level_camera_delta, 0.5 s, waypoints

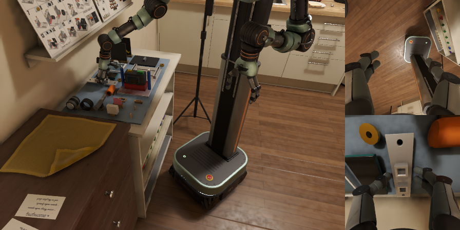R -379 750 1229, -19 98 4, -19 1 -98, 48, tips 0 -33 146, 12 31 147, -12 32 147. L 280 535 802, 0 100 0, -66 0 75, 100, tips 0 60 146, 12 -58 147, -12 -58 147. Base. Camera 789, 2 63 77, 100 -2 0

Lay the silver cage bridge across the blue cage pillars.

R499508501500500500475t500540483i500467489m500468490 L500500500500500500501t500499500i500500500m500500500 B500500500
